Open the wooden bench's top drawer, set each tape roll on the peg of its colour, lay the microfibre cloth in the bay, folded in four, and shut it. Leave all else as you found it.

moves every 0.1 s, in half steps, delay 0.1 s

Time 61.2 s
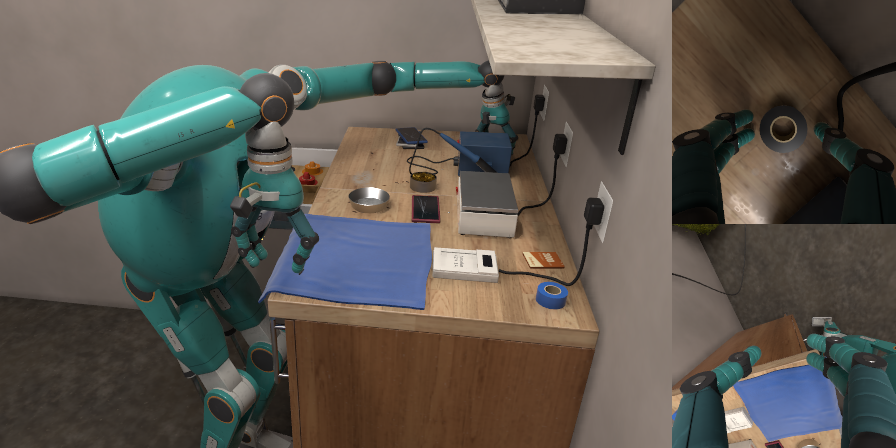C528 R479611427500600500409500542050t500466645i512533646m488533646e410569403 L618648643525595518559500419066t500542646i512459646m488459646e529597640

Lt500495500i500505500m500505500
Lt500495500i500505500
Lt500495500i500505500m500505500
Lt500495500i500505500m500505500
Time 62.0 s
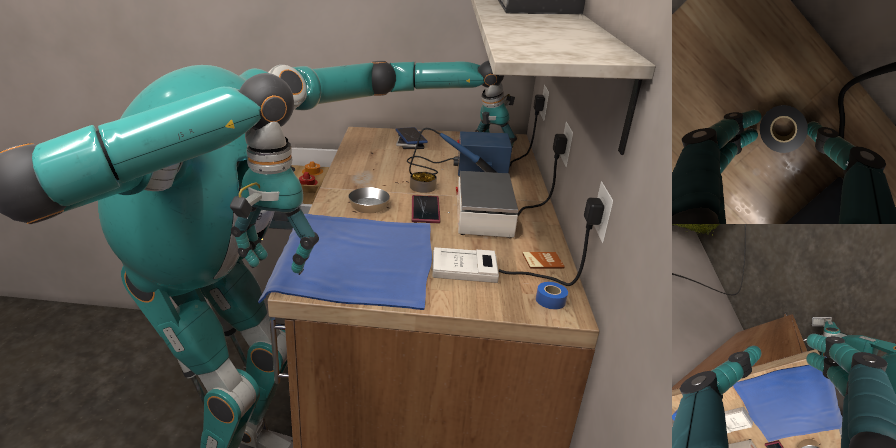C528 R479611427500600500409500542050t500466645i512533646m488533646e410569403 L618648644525595518559500419050t500532646i512468647m488463646e529597640

L502502499500500500500t500498500i500501500m500502500
Lt500494498i500505499m500507500
L500502500t500489497i500509498m500511499
Lt500487496i500511497m500511498
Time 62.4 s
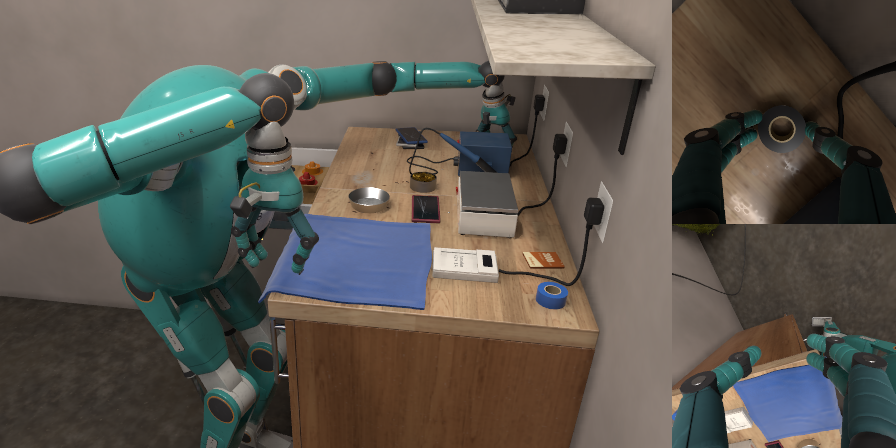C528 R479611427500600500409500542050t500466645i512533646m488533646e410569403 L618648643525595518559500419047t500530646i512469647m488463646e530597640

Lt500487497i500514497m500509499
hold
hold
L500490500
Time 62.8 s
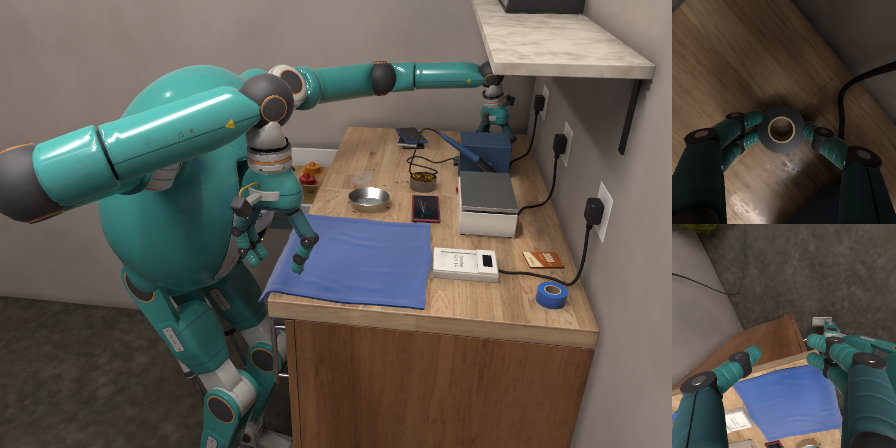C528 R479611427500600500409500542050t500466645i512533646m488533646e410569403 L618648644525595518559500419043t500528645i512469646m488467646e530597640

L498480501501496498500
L482468506501484498500
L460464512499474498500
L432464521500470500500
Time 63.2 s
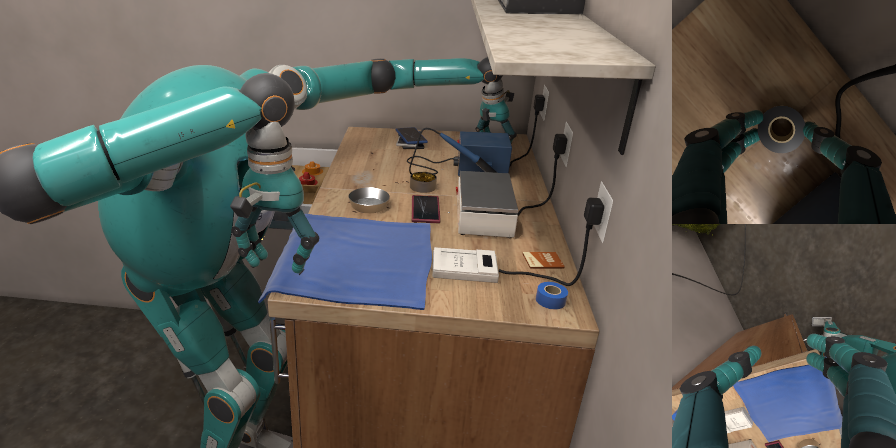C528 R479611427500600500409500542050t500466645i512533646m488533646e410569403 L617645644524595520563500422043t500529645i512470646m488467646e528595642

L411472530503468503500e437450558
Re499496502 L402478534505470505500e435434551
L401484536506472510500e439410533
Re502506499 L402490534507472512500
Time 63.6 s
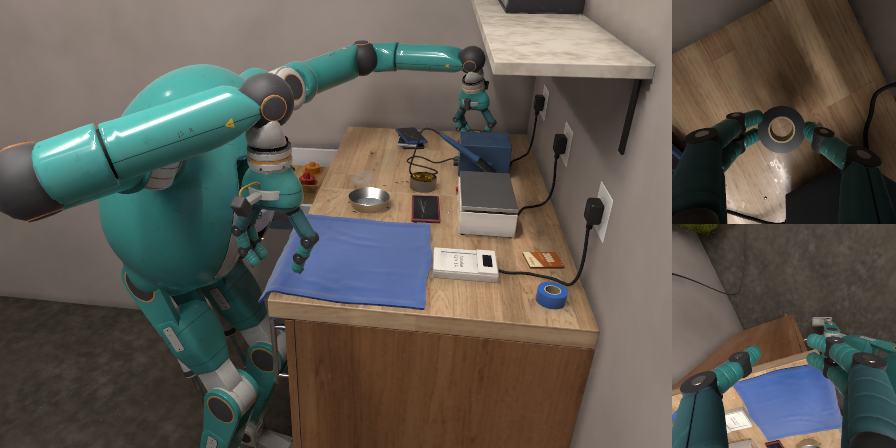C528 R479611428500600500409500542050t500466645i512533646m488533646e410568403 L597638651517594528580503440043t500529645i512470646m488467646e513579654

L401486538510472511500
L398494539510472515500
L404488541513472514500
L404494541515472514500
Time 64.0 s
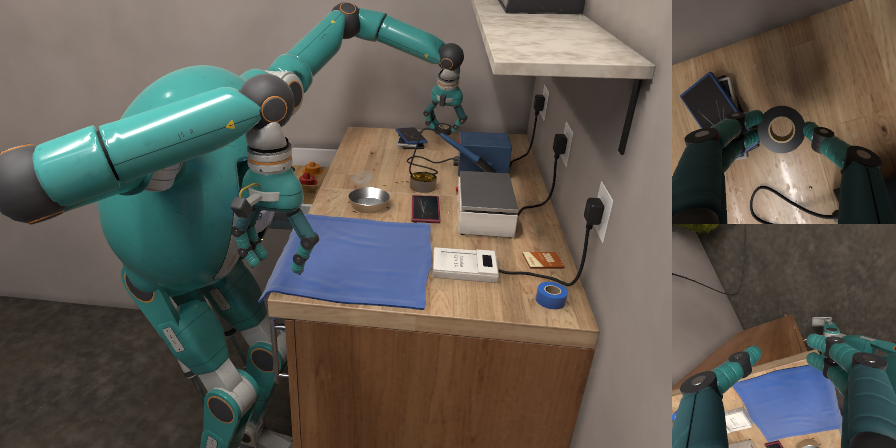C528 R479611427500600500409500542050t500466645i512533646m488533646e410569403 L578636658505593536589513456043t500529645i512470646m488467646e506558651

L404496542516472517500
L406498543516472517500
L408498542519472515500
L409500540521472514500
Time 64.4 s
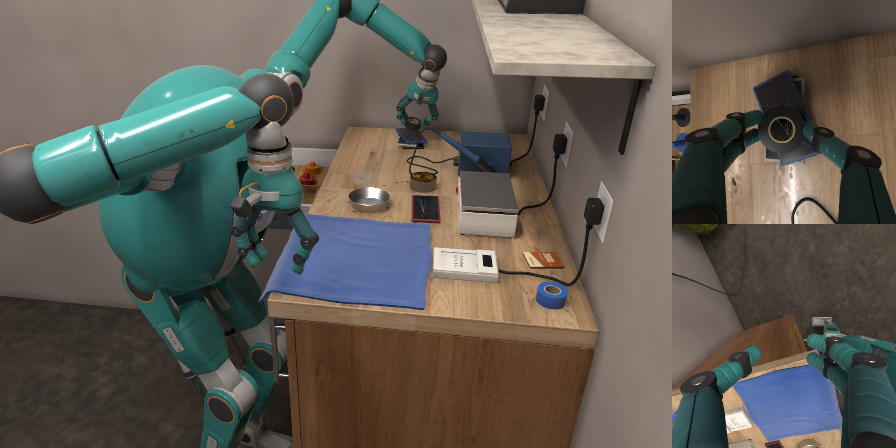C528 R479611427500600500409500542050t500466645i512533646m488533646e410569403 L556635667486588546594526478043t500529645i512470646m488467646e500546646

L409502540521472514500
L411504538521474514500
L409506538522474512500
L407510537522474510500
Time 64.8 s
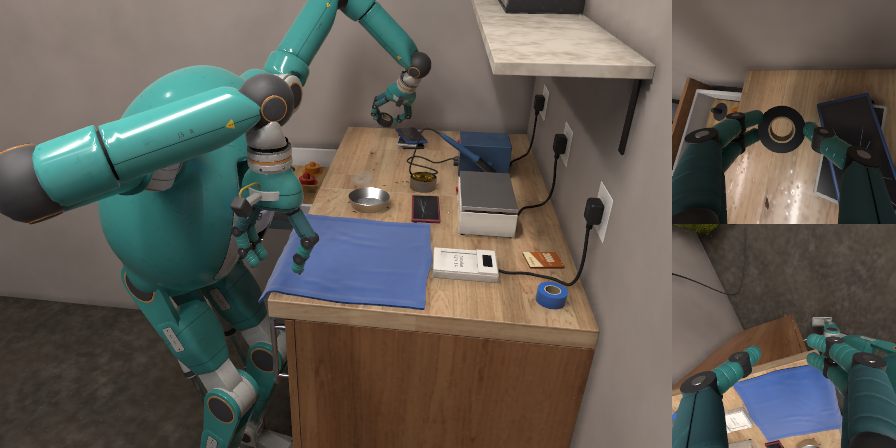C528 R479611427500600500409500542050t500466645i512533646m488533646e410569403 L536635676468578554593537502043t500529645i512470646m488467646e499541641

L404514534523472508500
L402516532522472504500
L400522527521474499500e501500498
L399526521516476496500
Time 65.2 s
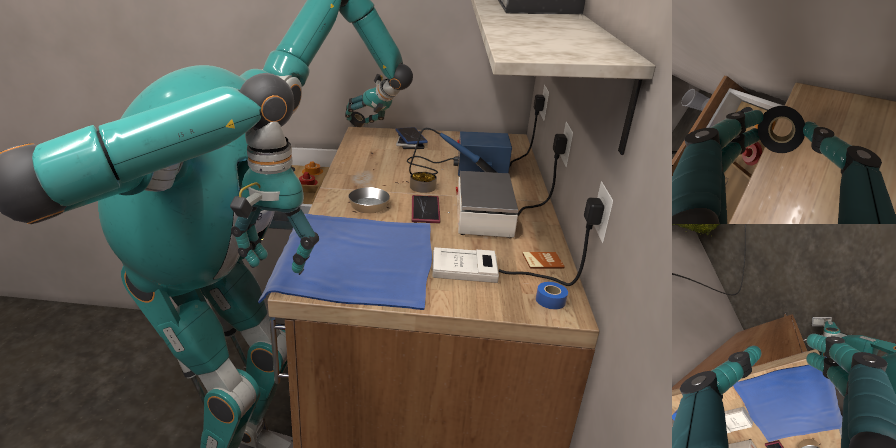C528 R479611427500600500409500542050t500466645i512533646m488533646e410569403 L515638683452566558588539527043t500529645i512470646m488467646e500539639

L401532515511476490500
L402536509507478483500
L402540503502480478500
L406540495495482474500
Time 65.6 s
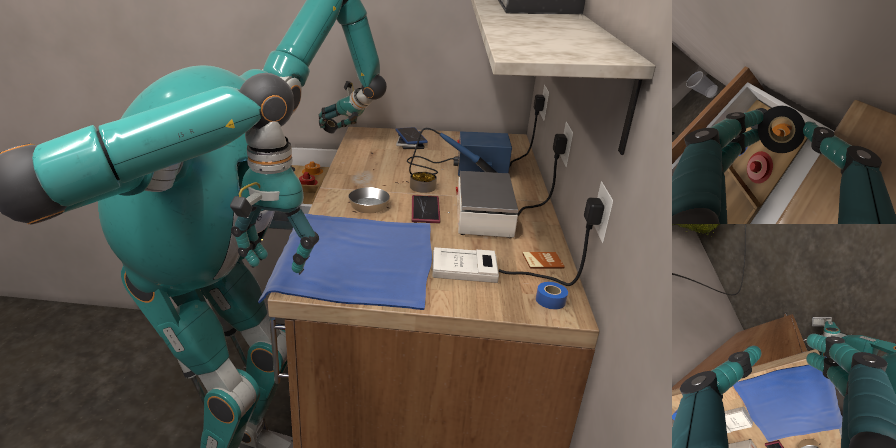C528 R479611427500600500409500542050t500466645i512533646m488533646e410569403 L493645687447565555584530545043t500529645i512470646m488467646e500538638

L413538491489486470500
L423536487487488470500
L431532486484490469500
L438530485482490468500
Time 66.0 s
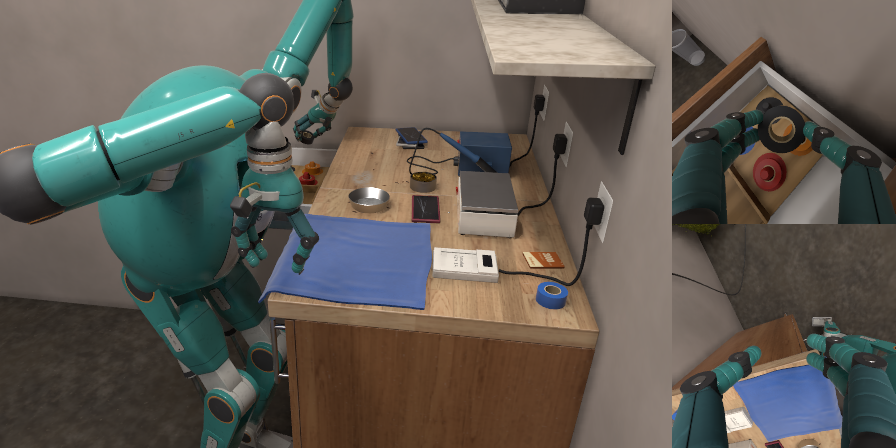C528 R479611427500600500409500542050t500466645i512533646m488533646e410569403 L474654685457578545583515553043t500529645i512470646m488467646e498537638

L444526485481492470500
L450522487483494473500
L456516488484494475500
L465510491488496482500
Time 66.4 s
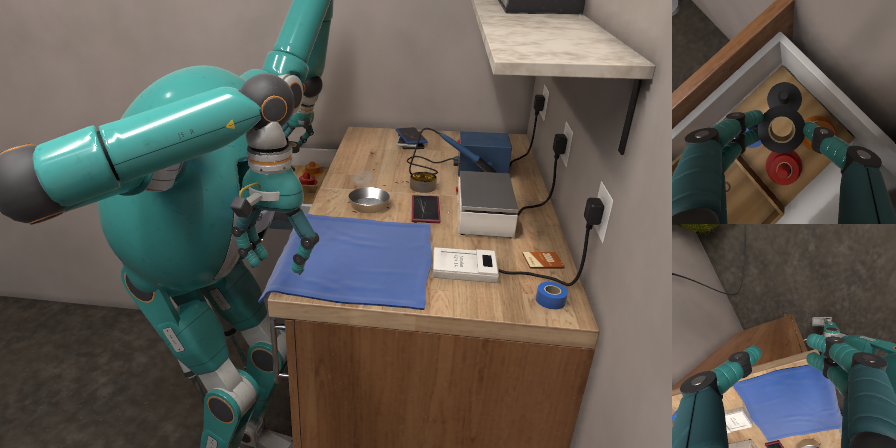C528 R479611427500600500409500542050t500466645i512533646m488533646e410569403 L463660682474591532582504557043t500529645i512470646m488467646e486535643

L478506496492498490500
L490502499
hold
hold
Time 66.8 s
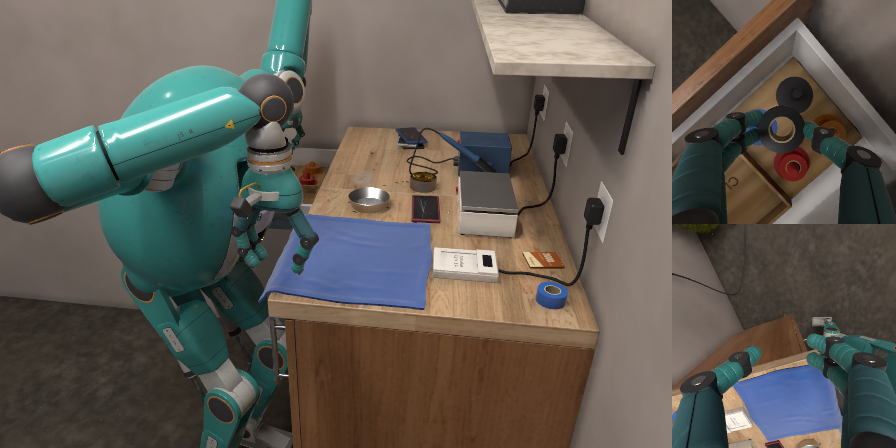C528 R479611427500600500409500542050t500466645i512533646m488533646e410569403 L458662680482595525581500559043t500529645i512470646m488467646e475534645

L500500500
hold
B501497500
B502492500
B504486500
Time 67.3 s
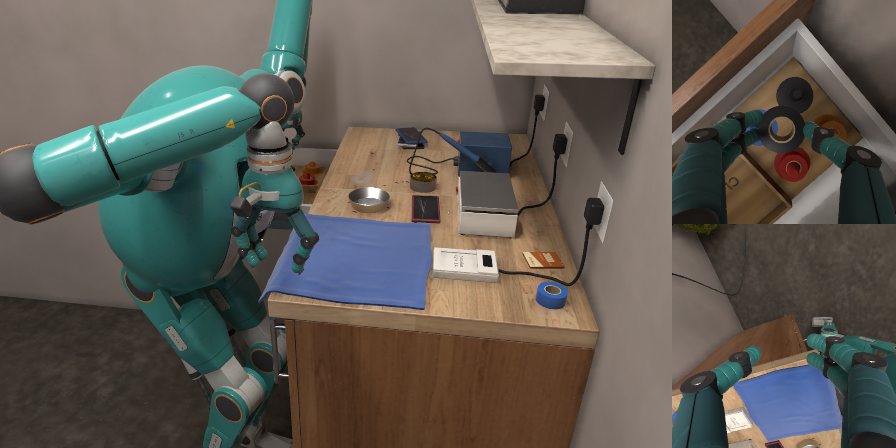C528 R479611427500600500409500542050t500466645i512533646m488533646e410569402 L457662680482595525581500559043t500529645i512470646m488467646e476535644

B506480500
B508475500
B509471500
B510468500
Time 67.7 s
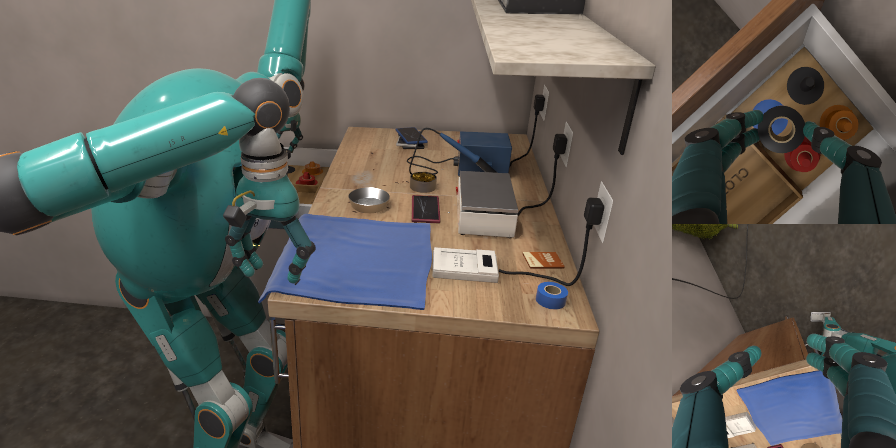C528 R478611419500600500409500542050t500466645i512533646m488533646e409569394 L456662672482595525581500559043t500529645i512470646m488467646e475535637

B510465500
B511464500
B511465500
B511465500
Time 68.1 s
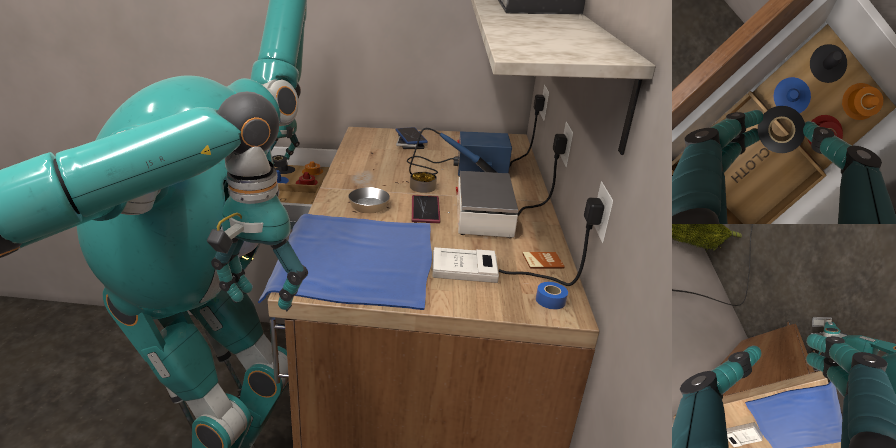C528 R475611401500600500409500542050t500466645i512533646m488533646e407569375 L454662654482595525581500559043t500529645i512470646m488467646e472535617

B510467500
B509470500
B508473500
B507477499
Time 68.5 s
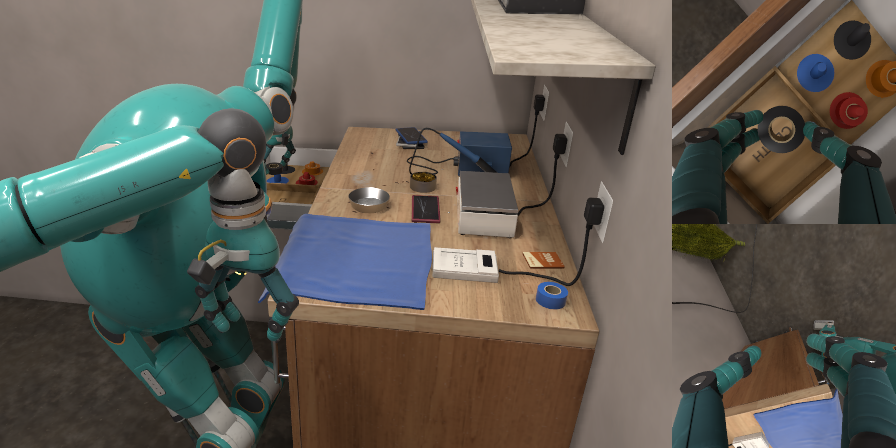C528 R474611387500600500409500542050t500466645i512533646m488533646e405569361 L452662640482595526581500559043t500529645i512470646m488467646e470535603

B505482499
B503488500
B502494501
hold
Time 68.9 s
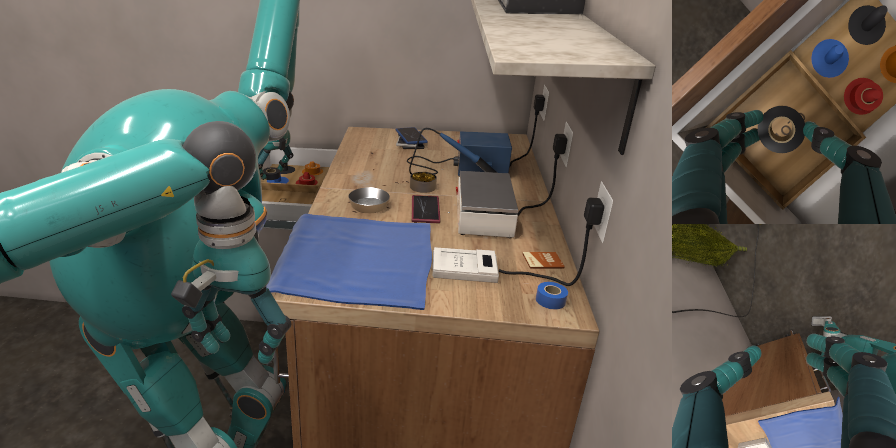C528 R473611380500600500409500542050t500466645i512533646m488533646e404569356 L452662633482595526581500559043t500529645i512470646m488467646e470535598

hold
hold
hold
hold
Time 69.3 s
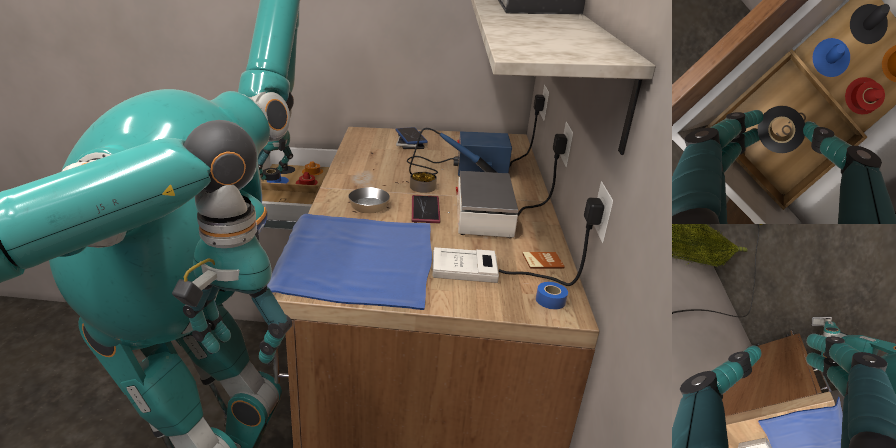C528 R473611380500600500409500542050t500466645i512533646m488533646e404569355 L452662633482595525581500559043t500529645i512470646m488467646e470535598

hold
hold
L501502511
L502502523
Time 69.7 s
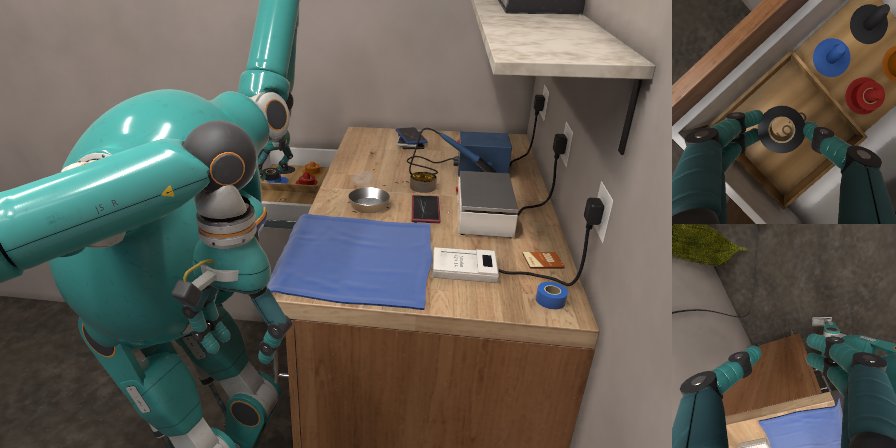C528 R473611380500600500409500542050t500466645i512533646m488533646e404569355 L452662633482595525581500559043t500529645i512470646m488467646e470535598

L504506547
L507508566499498502500
L509512581
L508514585
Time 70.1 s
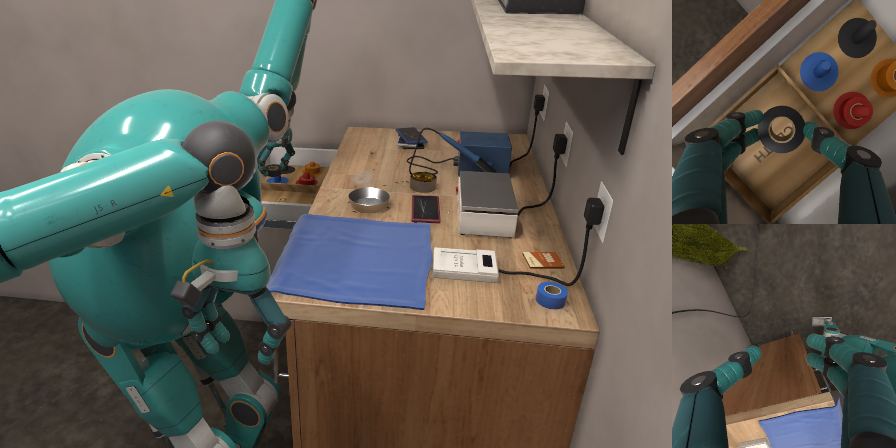C528 R473611380500600500409500542050t500466645i512533646m488533646e404569355 L452663644481595525580501560043t500529645i512470646m488467646e478539600

L505514588500500500500
L505514588e532562529
L505512590501502498500e523562529
L505510588e521568529
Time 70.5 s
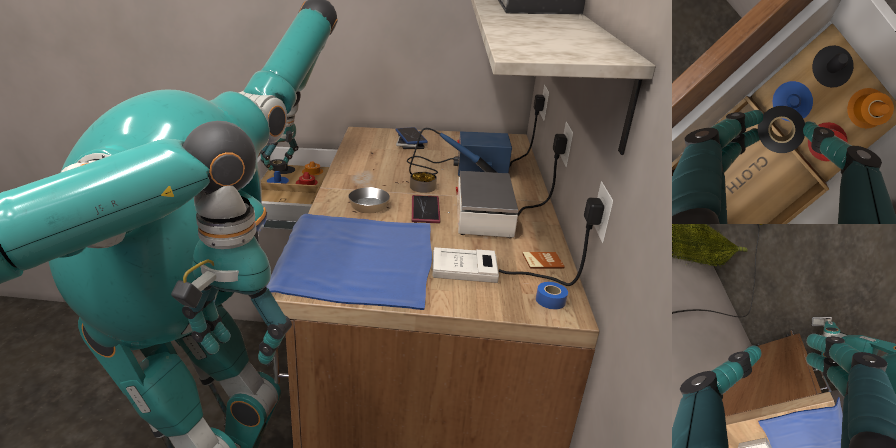C528 R473611380500600500409500542050t500466645i512533646m488533646e404569355 L454666663480595524580501559043t500529645i512470646m488467646e489553606

L505508590502502499500e517570527
L505508588502502499500
L504508584
L503508575
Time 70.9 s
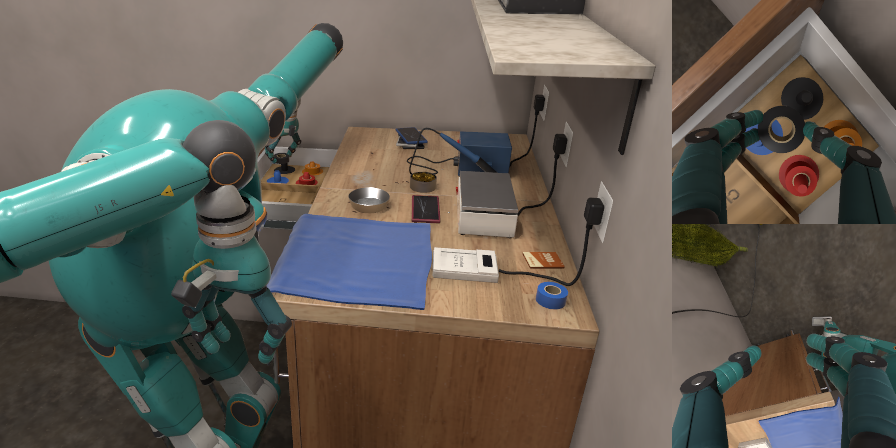C528 R473611380500600500409500542050t500466645i512533646m488533646e404569355 L455668682482595525581500558043t500529645i512470646m488467646e493568612

L502506554
L501502533
L500500515
L501500504
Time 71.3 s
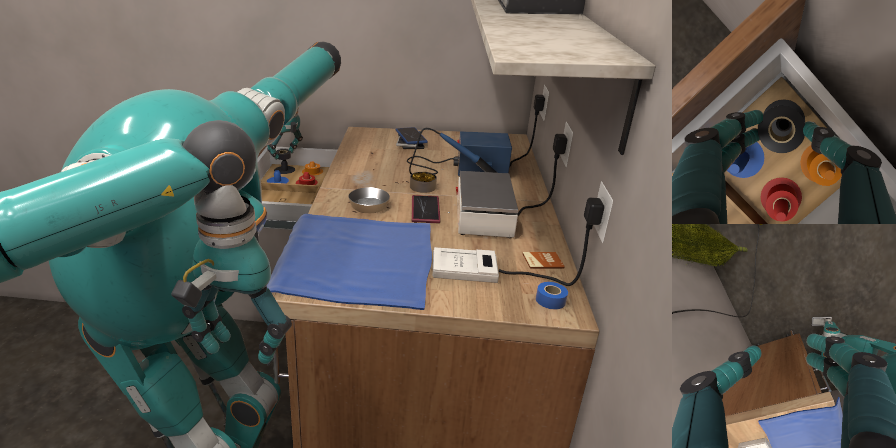C528 R473611380500600500409500542050t500466645i512533646m488533646e404569355 L455669693482595525581500558043t500529645i512470646m488467646e491580616

hold
hold
L500512500
L502526501
L500540500
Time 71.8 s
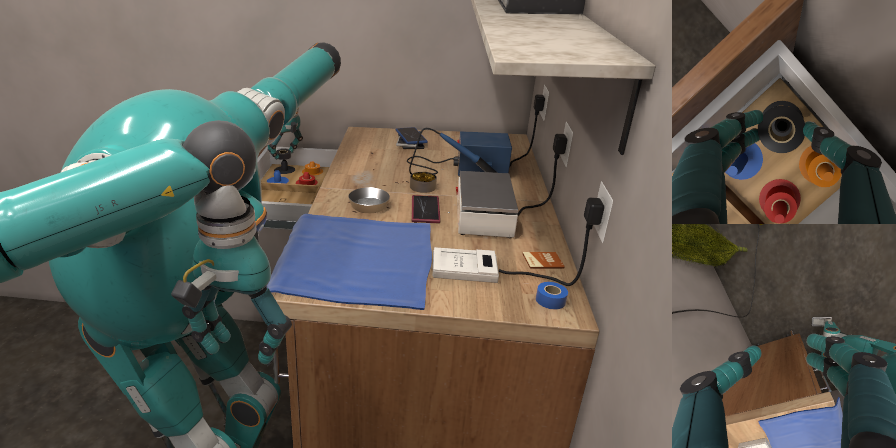C528 R473611380500600500409500542050t500466645i512533646m488533646e404569355 L455670693482595525581500558043t500529645i512470646m488467646e491581617

L500546500
L500542500
L500532500t500490498i500510498m500505499
L499516502t500497500i500503500m500502500
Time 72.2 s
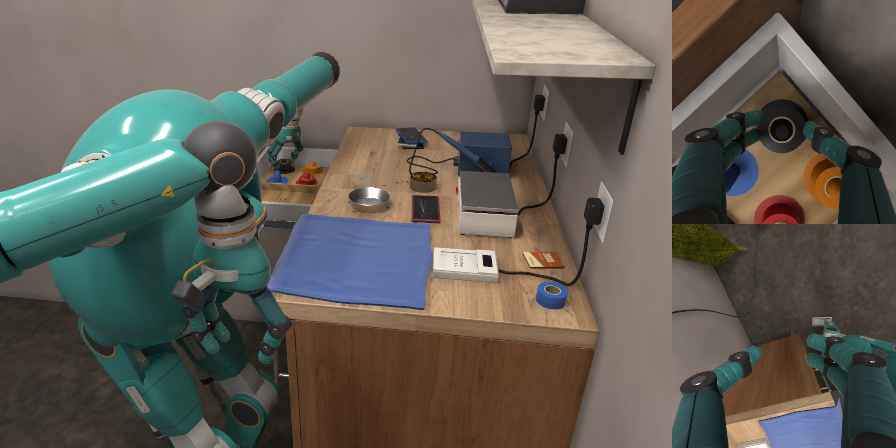C528 R473611380500600500409500542050t500466645i512533646m488533646e404569355 L455680693482595525581500558043t500529645i512470646m488467646e490588618

Lt500501500i500499500m500499500
Lt500502500i500498500m500498500
L500502500t500503500i500497500m500496500
Lt500504500i500496500m500495500
Lt500506500i500496500m500494501
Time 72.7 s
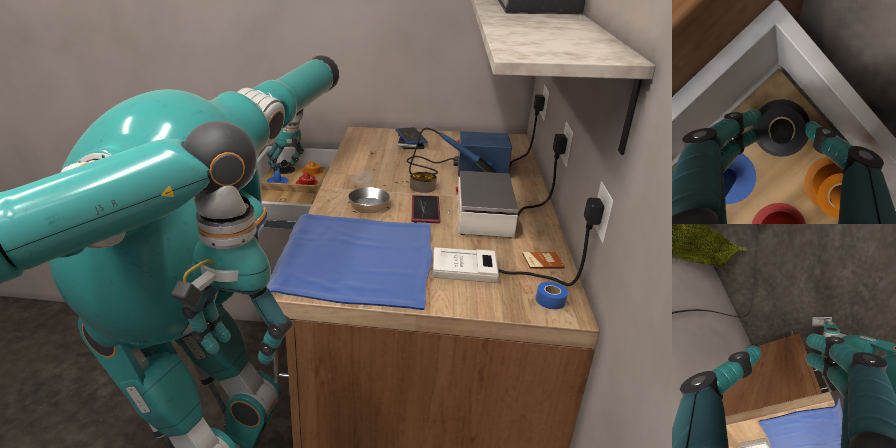C528 R473611380500600500409500542050t500466645i512533646m488533646e404569355 L455681693482595525581500558048t500532646i512467647m488466646e490589618

Lm500493501
Lm500494501
Lm500494500
Lm500495500
Lm500495500
hold
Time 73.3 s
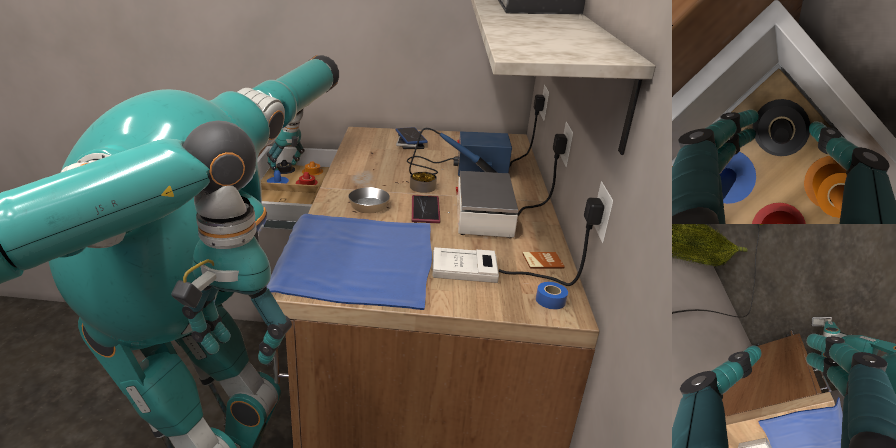C528 R473611380500600500409500542050t500466645i512533646m488533646e404569355 L455681693482595525581500558059t500537646i512464647m488459646e490589618

hold
L500488500m500498501
L500472500502500501500
L502446494512500503500m500503500
L503432482521502506500m500507500
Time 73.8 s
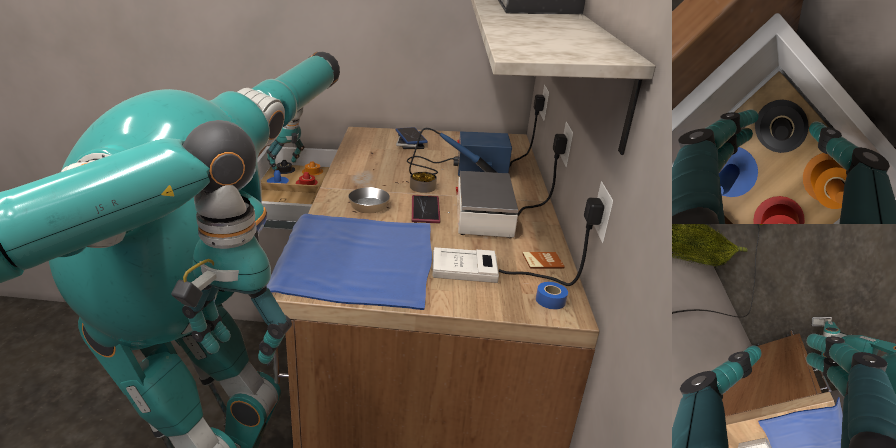C528 R473611380500600500409500542050t500466645i512533646m488533646e404569355 L455677693481595527581500558060t500537646i512464647m488457647e491586618

L509434459529502508500
L516448442530504510500t500506500i500495500m500499500
L515468446523502508500i500494500
L510484461513500506500
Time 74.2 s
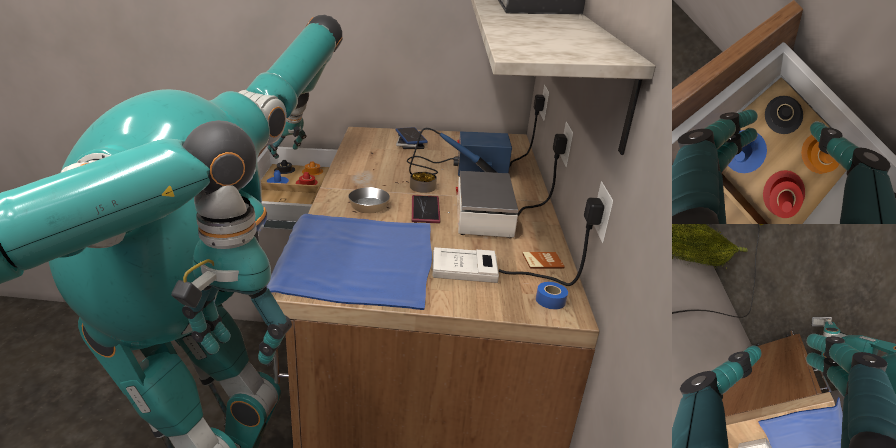C528 R473611380500600500409500542050t500466645i512533646m488533646e404569355 L458664684477586546583492555061t500540646i512462647m488461647e492563610

L510490472509500505500
L505494472508500502500e451460497
L504494470506500502500e444464500
L506496469506500502500
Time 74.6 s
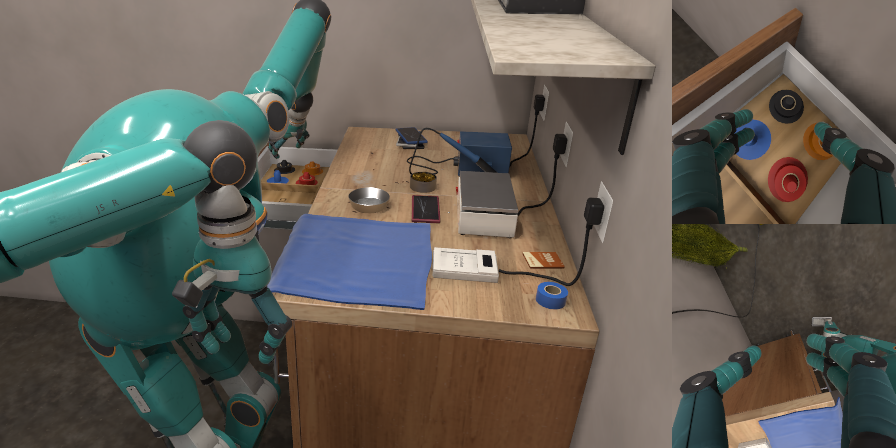C528 R473611380500600500409500542050t500466645i512533646m488533646e404569355 L459662678475582552583490555067t500543646i512458647m488459647e485552608

L508492471507500504500
L521488452510500503500e479474486
L535480423514500504500e488464476
L546474405515500504500e490464475
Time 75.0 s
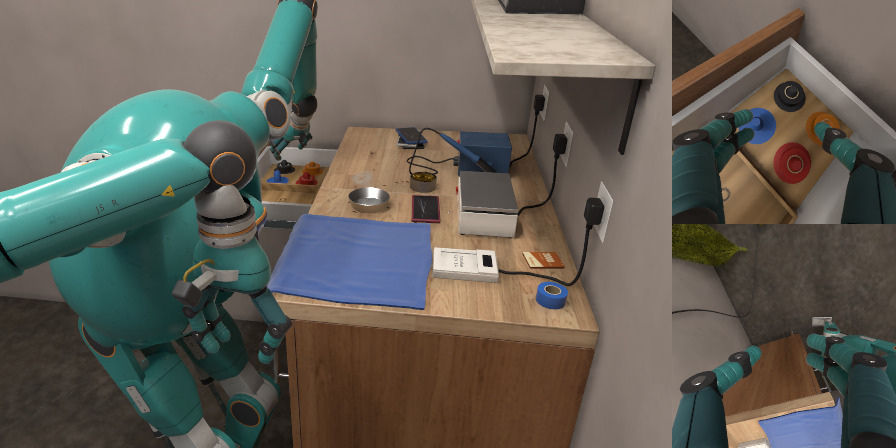C528 R473611380500600500409500542050t500466645i512533646m488533646e404569355 L463660668474578557583488554067t500543646i512458647m488459647e477546606

L551472404512498501500
L554472407508498500500
L554472407506498500500
L555472409
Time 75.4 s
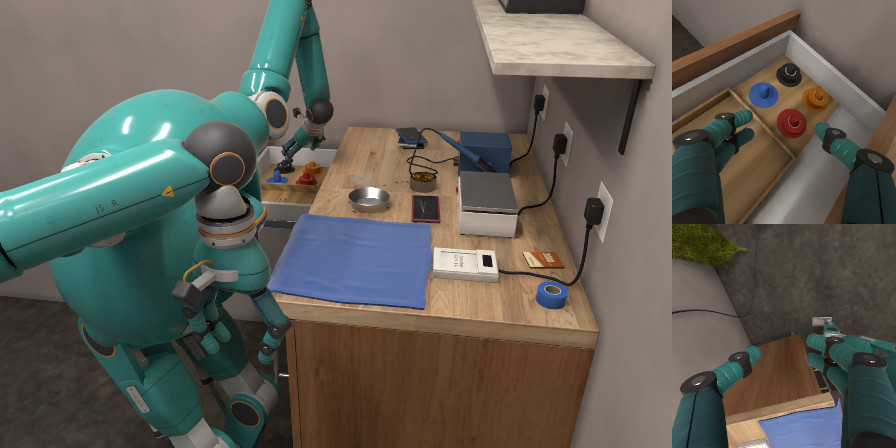C528 R473611380500600500409500542050t500466645i512533646m488533646e404569355 L474653648472572564583485554067t500543646i512458647m488459647e475539601

L557472410502498499500
L559470412501496498500
L559472412e492504508
L561472413497498497500e491514516
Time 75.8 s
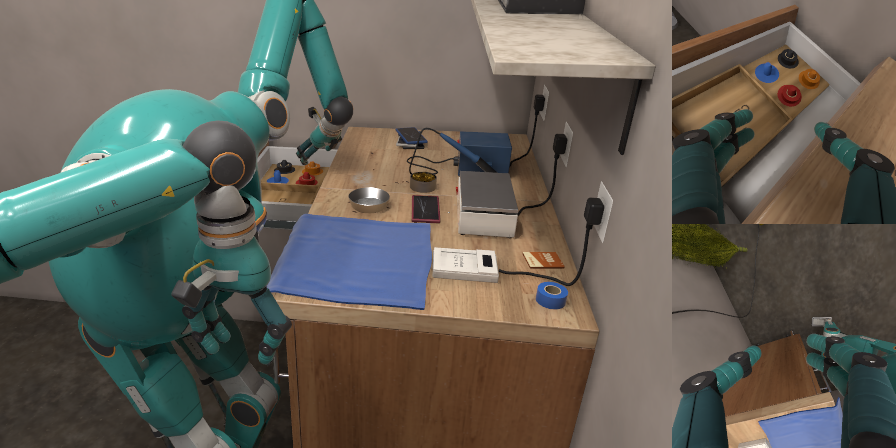C528 R473611380500600500409500542050t500466645i512533646m488533646e404569355 L487646628472571564582482555067t500543646i512458647m488459647e474536599

L561472413495498495500e504518518
L563470413493498494500e516522517
L563472413493496496500e528528520
L563474411493496496500e540536519
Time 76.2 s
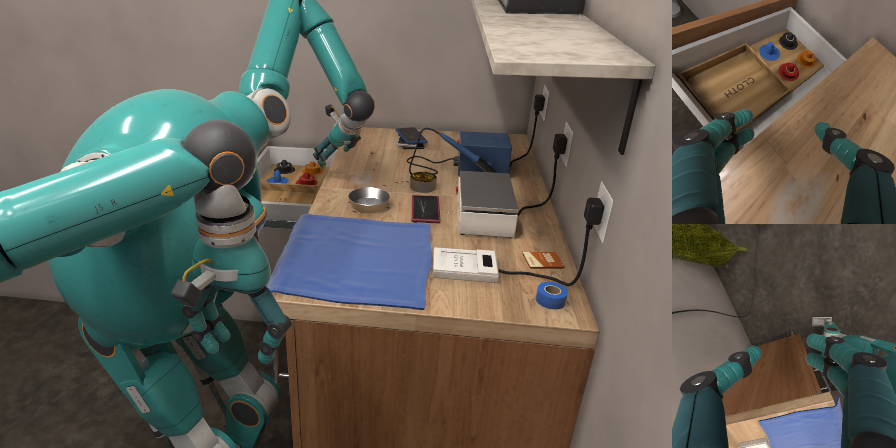C528 R473611380500600500409500542050t500466645i512533646m488533646e404569355 L500640609474575561580481557067t500543646i512458647m488459647e474540602

L561474413491498494500e546536514
L561476413489498493500e553540512
L561476413489496493500
L561478411489496493500
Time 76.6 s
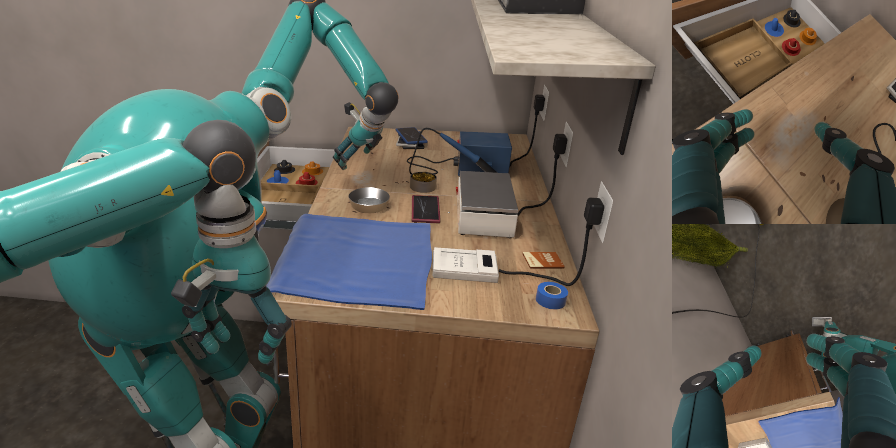C528 R473611380500600500409500542050t500466645i512533646m488533646e404569355 L515633587477580555578482560067t500543646i512458647m488459647e487551606

L563480411489498493500
L561482411488498493500
L561484413488496493500
L552488421489496493500e577578477
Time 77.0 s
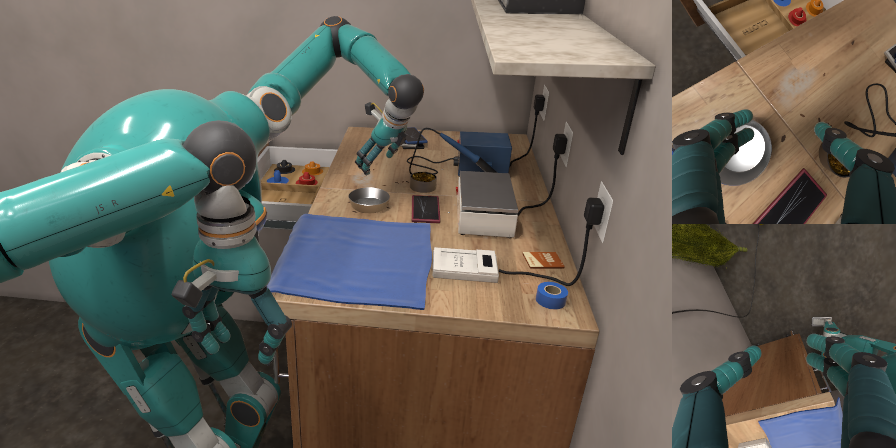C528 R473611380500600500409500542050t500466645i512533646m488533646e404569355 L527629571480585548576483562067t500543646i512458647m488459647e500564606

L546492429489498493500e563546467
L539492438491498494500e549518465
L543492433489498493500e548514459
L551494418488498491500e556518447
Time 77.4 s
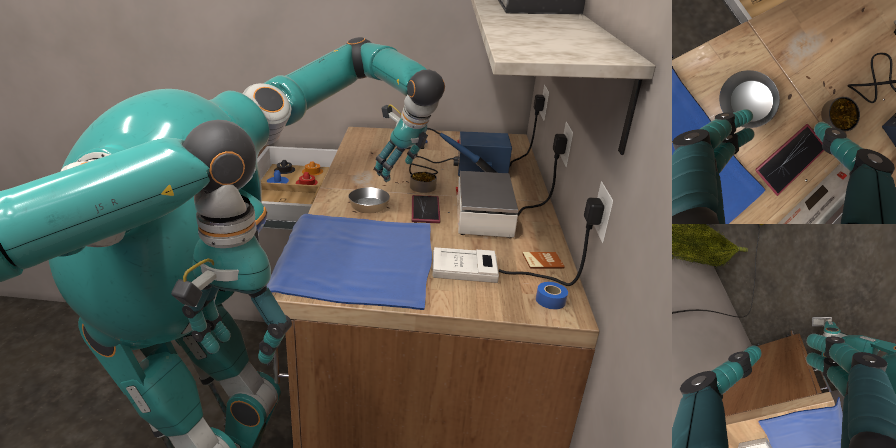C528 R473611380500600500409500542050t500466645i512533646m488533646e404569355 L538627553484590540574484566067t500543646i512458647m488459647e517576598

L557494410486498490500e558512439
L558494408484498490500e547496442
L556500405484498490500e541486441
L556500407484498490500e538484436
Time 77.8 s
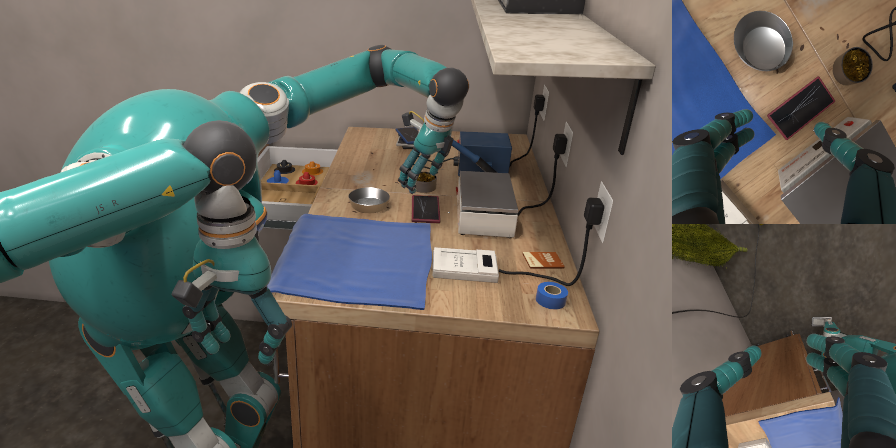C528 R473611380500600500409500542050t500466645i512533646m488533646e404569355 L549626535489594531572486568067t500543646i512458647m488459647e526577588

L556504407482496489500e536498437
L556506407482496489500e533508438
L556506407482498489500e529508437
L556510407483498487500e528514435
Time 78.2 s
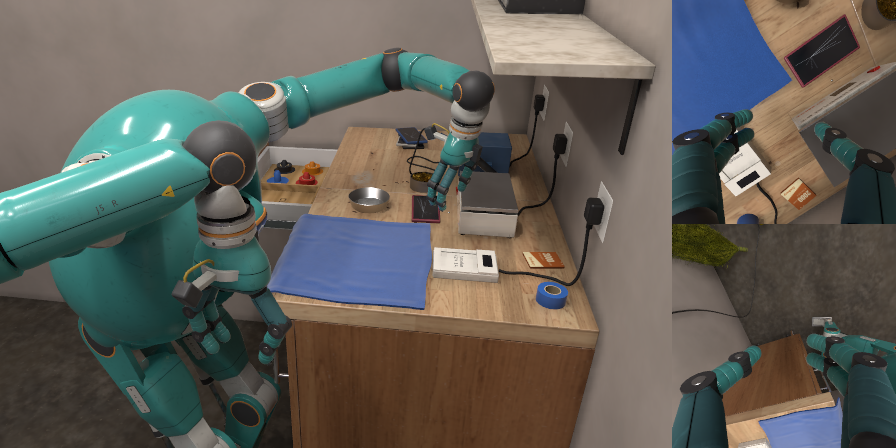C528 R473611380500600500409500542050t500466645i512533646m488533646e404569355 L562627515495598520569489572067t500543646i512458647m488459647e534576574

L556512407483496487500e523516436
L556516405482496489500
L556514407482498489500
L556518407482498489500
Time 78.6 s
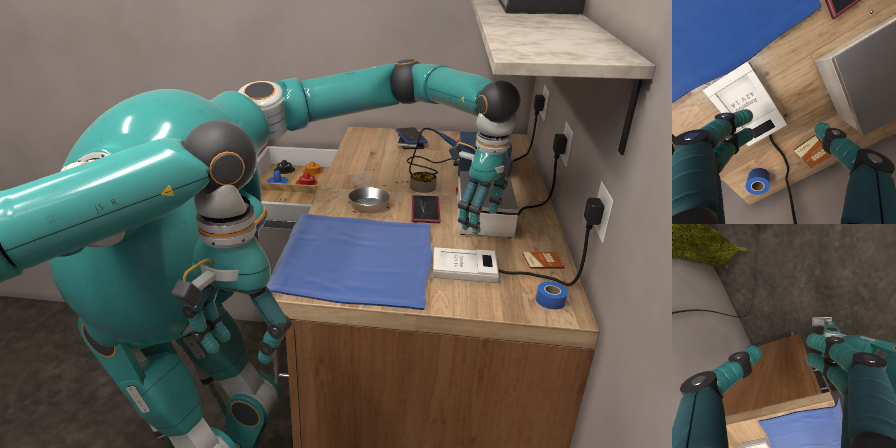C528 R473611380500600500409500542050t500466645i512533646m488533646e404569355 L574629494503600507566492574067t500543646i512458647m488459647e540579559

L557518410480496488500
L559518410480496488500
L560518415483498487500
L556518422485498488500
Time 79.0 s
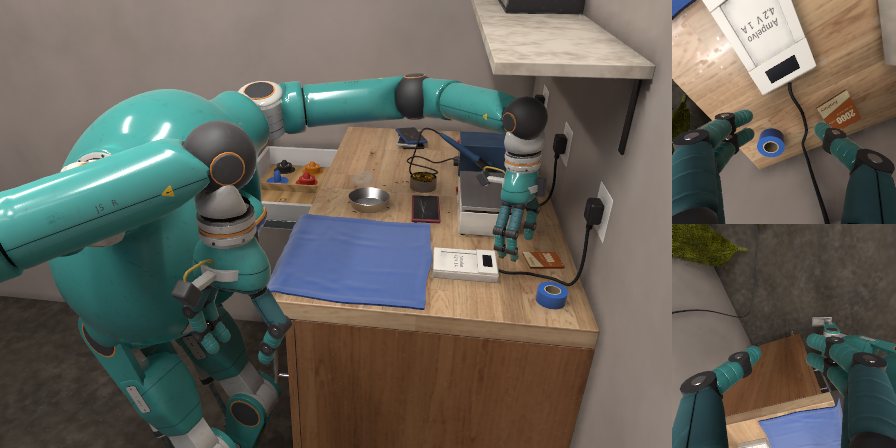C528 R473611380500600500409500542050t500466645i512533646m488533646e404569355 L587633475510599495564497577067t500543646i512458647m488459647e542583543

L545516440488498493500
L531510461491498494500
L518506480
L506502493497500497500
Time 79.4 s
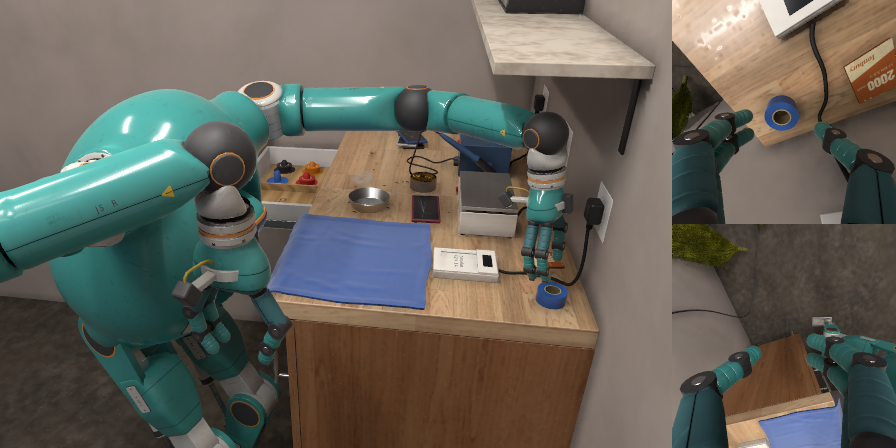C528 R473611380500600500409500542050t500466645i512533646m488533646e404569355 L596635463516598488563499577067t500543646i512458647m488459647e541586529

hold
hold
L500502500t500499500i500501500
L502512499
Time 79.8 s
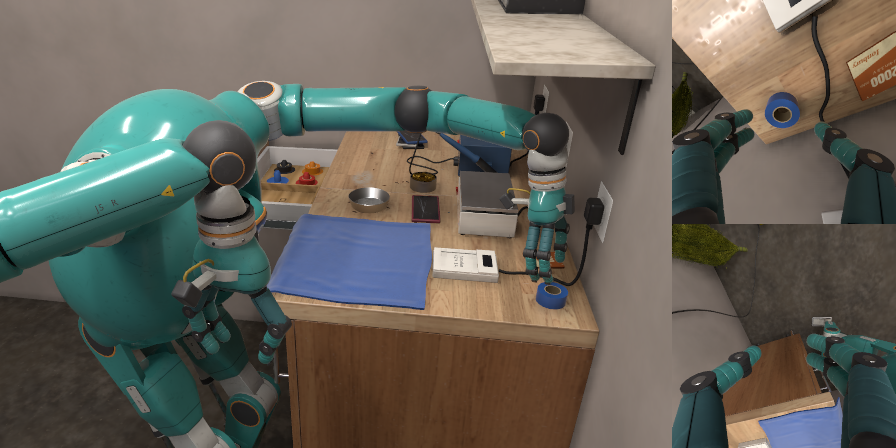C528 R473611380500600500409500542050t500466645i512533646m488533646e404569355 L596635463516598487563500577067t500543646i512458647m488459647e541586530

L505524495
L508540494
L510550492
L508548494
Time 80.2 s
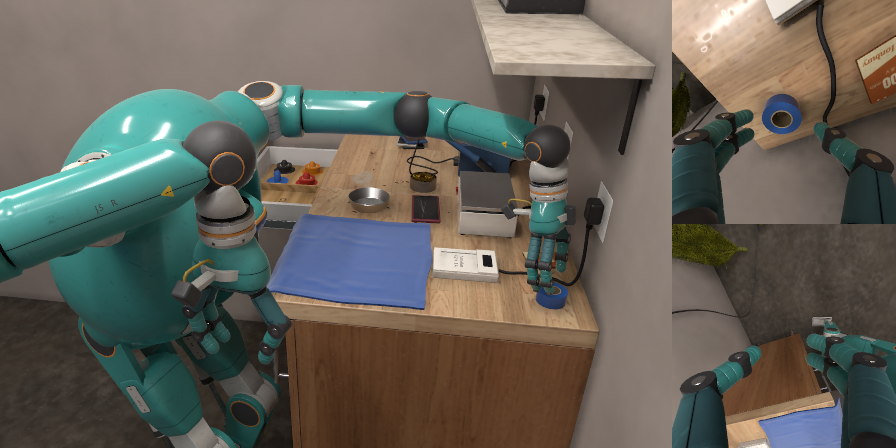C528 R473611380500600500409500542050t500466645i512533646m488533646e404569355 L597642462516598487563500577067t500542646i512459647m488459647e541588528

L505532495
L502516499
L500506500
hold
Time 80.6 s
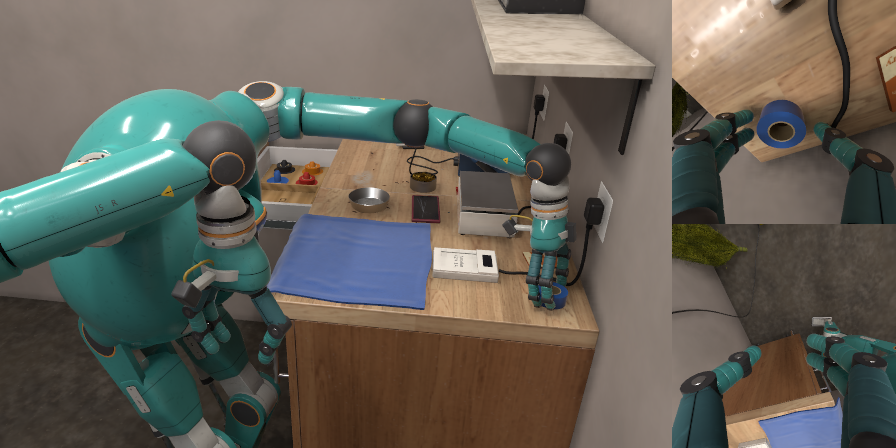C528 R473611380500600500409500542050t500466645i512533646m488533646e404569355 L598648461516598487563500577066t500542646i512459647m488459647e541592526

Lt500496500i500504500m500504500
Lt500495500i500505500m500505500
Lt500495500i500505500
Lt500495500i500505500m500505500
Lt500495500i500505500m500505500
